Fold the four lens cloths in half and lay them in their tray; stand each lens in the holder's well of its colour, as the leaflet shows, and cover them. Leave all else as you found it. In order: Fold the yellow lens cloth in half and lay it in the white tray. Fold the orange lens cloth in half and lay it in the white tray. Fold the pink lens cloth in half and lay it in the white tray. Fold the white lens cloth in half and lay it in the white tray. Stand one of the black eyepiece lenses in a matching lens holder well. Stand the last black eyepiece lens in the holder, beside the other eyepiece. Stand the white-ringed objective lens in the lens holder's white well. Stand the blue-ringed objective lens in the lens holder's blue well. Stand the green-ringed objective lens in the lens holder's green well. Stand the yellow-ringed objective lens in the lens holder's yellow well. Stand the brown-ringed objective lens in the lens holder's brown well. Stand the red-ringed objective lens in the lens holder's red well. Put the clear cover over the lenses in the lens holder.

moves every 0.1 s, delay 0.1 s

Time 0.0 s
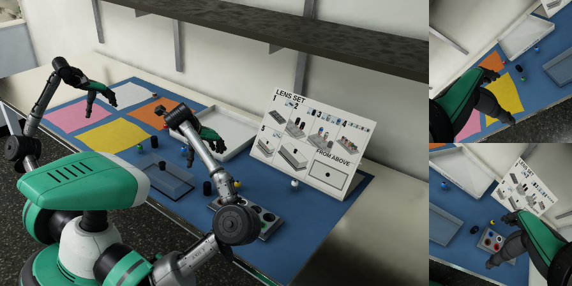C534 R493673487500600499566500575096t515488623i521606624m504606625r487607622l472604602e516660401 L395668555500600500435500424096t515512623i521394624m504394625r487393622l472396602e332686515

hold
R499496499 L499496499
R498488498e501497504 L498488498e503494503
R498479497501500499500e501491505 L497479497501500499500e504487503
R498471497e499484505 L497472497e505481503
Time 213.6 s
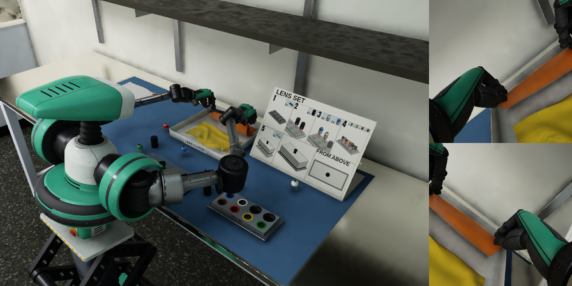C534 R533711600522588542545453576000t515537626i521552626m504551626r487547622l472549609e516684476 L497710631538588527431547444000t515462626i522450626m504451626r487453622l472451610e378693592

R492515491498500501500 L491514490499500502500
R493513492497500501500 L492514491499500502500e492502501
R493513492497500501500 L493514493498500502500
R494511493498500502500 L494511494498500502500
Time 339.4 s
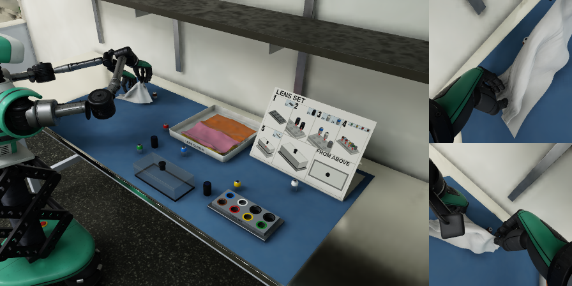C534 R408695681503599510551489585000t516539625i520552626m504551626r487547622l472549609e389672573 L383723708490599490423486437025t515473624i521433625m504432625r487433622l473432609e285685683

Lt500505501i500492501m500493501r500494500l500493500
L497501498501500499500m500494501
L497502498504500496500t500503500i500494500r500497500l500497500
L497503498506499493500m500496501
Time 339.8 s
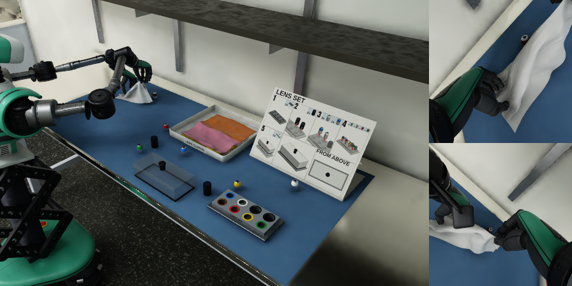C534 R408695681503599510551489585000t516539625i520552626m504551626r487547622l472549609e389672573 L382723707490599490423486438035t515478625i521428625m504427625r487428622l472426609e284686685

L498504499507499491500i501496500
L498504499508500490500
L498503499507500492500
L499503499505500494500e488504507
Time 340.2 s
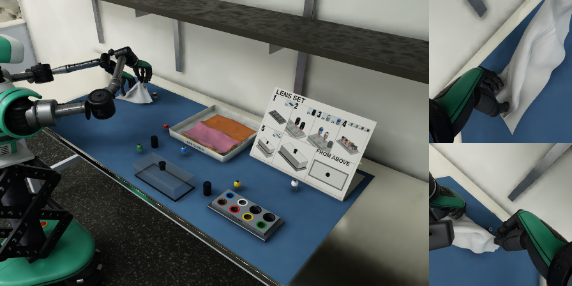C534 R408695681503599510551489585000t516539625i520552626m504551626r487547622l472549609e389672573 L382724707502600500422501437039t515479625i521425625m504426625r487427622l472425609e276691690

Li500501500m499500500
Lt500496499m500502499r500504500l500504500
Lt501491499i499504500m500504499
Lt501486498i499506499m500504499
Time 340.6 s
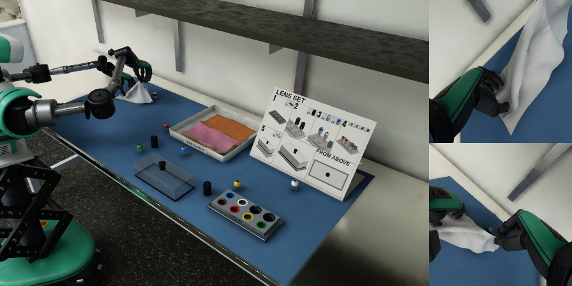C534 R408695681503599510551489585000t516539625i520552626m504551626r487547622l472549609e389672573 L382724706505600502423505437039t514479624i522425625m504425625r487429622l472427609e275690690

Lt501486497m500504499
Lt501492498i500504499r500502500l500502500
Lt500499500i500501500m500502500r500503500l500503500
Lt500503501
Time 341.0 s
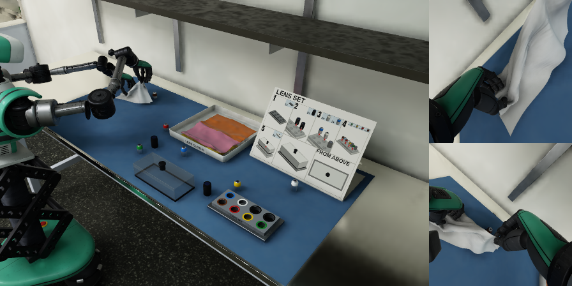C534 R408695681503599510551490585000t516539625i520552626m504551626r487547622l472549609e389672573 L382724707505600502423505437021t516467622i521430624m504430624r487431622l472429609e275691690

Li500499501
Lt500504501r500499500
L500501501t500508502r500497500l500498500
L501501502500500499500t500504501r500501500l500501500
L502501502t500499500i500502500m500501500
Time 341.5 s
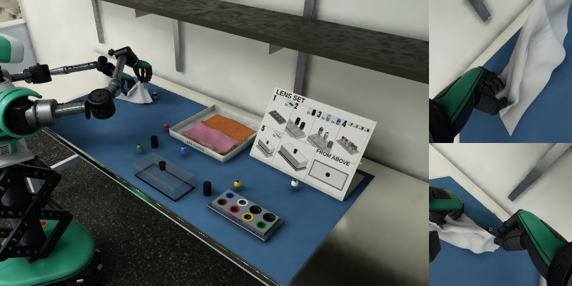C534 R408695681503599510551489585000t516539625i520552626m504551626r487547622l472549609e389672573 L382724707506600503423506437023t516469623i521430625m504430625r487431622l472430609e275691690

Lt500496500i500503500
L502501502501500499500m500501500
Lt500495499i500502499m500501500r500501500l500501500
L502501502501500499500t500496499i500502499m500502500r500502500l500502500
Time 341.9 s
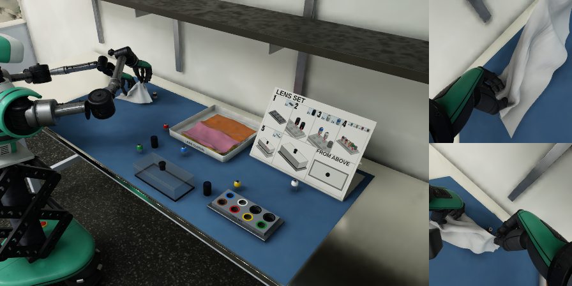C534 R408695681503599510551489585000t516539625i520552626m504551626r487547622l472549609e389672573 L383724708507600503423507437020t516467623i521434625m504432625r487434622l472432610e275691690

L502501502501500499500t500496499i500502500m500502500
Lr500502500
L502501501501500499500l500501500
Lt500497500i500501500m500501500l500502500
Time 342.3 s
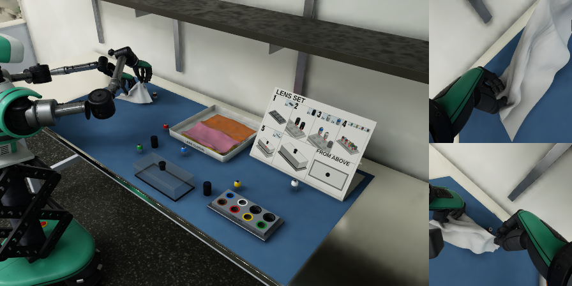C534 R408695681503599510551489585000t516539625i520552626m504551626r487547622l472549609e389672573 L383724708507600504423508437016t516466623i521436625m504434624r487437622l472434610e275691690

Lt500497500r500501500
Lt500496499i500501500m500501500
Lt500496499m500501500r500502500l500501500
Lm500501500
L501501501500500500500i500501500m500501500
L501501502499500501500t500497499m500501500l501501500
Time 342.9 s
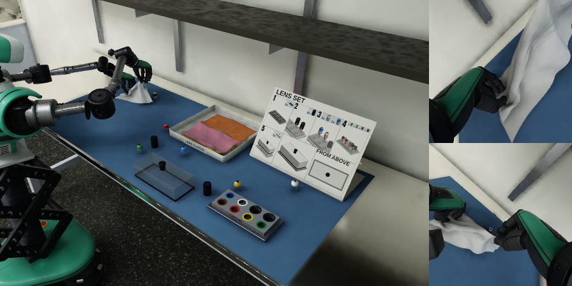C534 R408695681503599510551489585000t516539625i520552626m504551626r487547622l472549609e389672573 L384724708508600504423509437013t515464623i521437625m504436624r487439622l472436609e275691690

L502500502i500501500
L502500502498500502500t500497499m500501500r500501500
L502500502l500501500
Lt500498500
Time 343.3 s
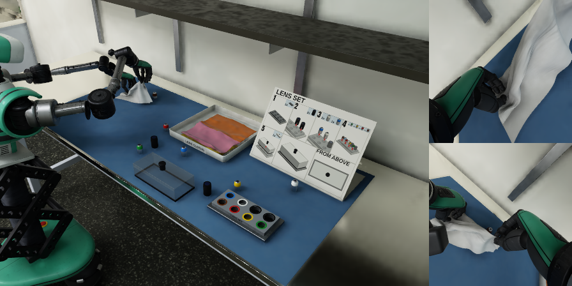C534 R408695681503599510551490585000t516539625i520552626m504551626r487547622l472549609e389672573 L384724709506600502423506437008t515462622i521439624m504437624r487439622l473437609e277690689

L501499501
L501499501i501500500r500501500
Lm500501500l500501500
L500499500t500499500i500501500
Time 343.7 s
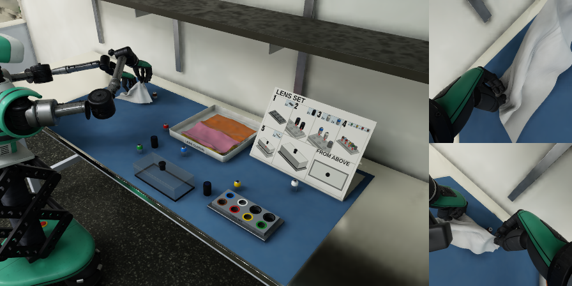C534 R408695681503599510551490585000t516539625i520552626m504551626r487547622l472549609e389672573 L385724709505600502423505437007t516460622i521439624m504437624r487440622l473438609e278689689

hold
L500498500r500501500
L500498500t500499500i500501500l500501500
L500498500
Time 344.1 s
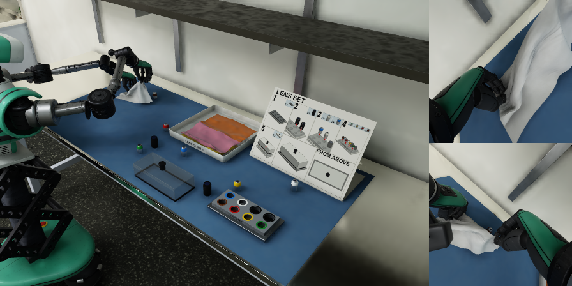C534 R408695681503599510551490585000t516539625i520552626m504551626r487547622l472549609e389672573 L385723709505600502423506437005t516459622i521440624m504438624r487441622l472439609e278689689

Lt500499500m500501500
Li500501500r500501500
Lt500499500l500501500
hold
Lt500498499i500502499m500501500r500501500
Lt500495498i500503499m500502500
L500499500
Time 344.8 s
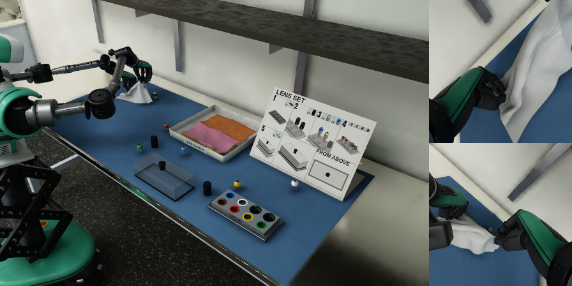C534 R408695681503599510551490585000t516539625i520552626m504551626r487547622l472549609e389672573 L385723709505600502423506437001t516457622i521441624m504440624r487443622l472441609e278689689

hold
Ll500501500
L499499499t501496499
Lm500501500
Li500503500
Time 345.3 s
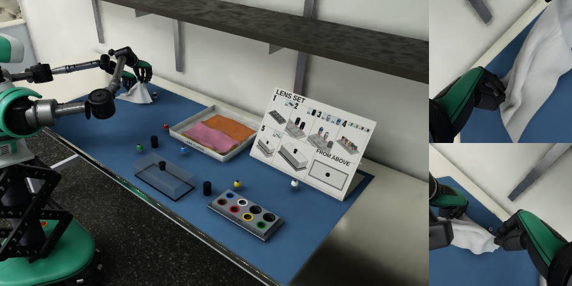C534 R408695681503599510551490585000t516539625i520552626m504551626r487547622l472549609e389672573 L385723709505600502423506437000t516456622i521442624m504440624r488443622l472442609e278689689

Lm500502500r500501500
Lt500496499i500504499l500501500
Lt500495498m500502499r500502500
Lm500502499l500501500
Li499504499
hold
Lt501491497i499506498m500503499
hold
Li500506498
Lt501490497i500507498m500504499l500501500
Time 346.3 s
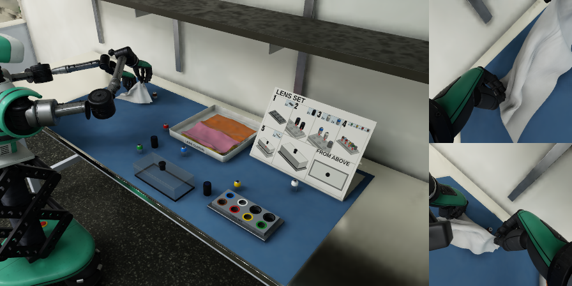C534 R408695681503599510551490585000t516539625i520552626m504551626r487547622l472549609e389672573 L384723709505600502423506437000t516456622i521441625m503441625r488445622l472444609e278689689

Lt501490496
Li500508497r500501500
Lt501489496m501505498l500501500
hold
Lr500501500
Li499509497
hold
L500499500
L500497500
L499495500
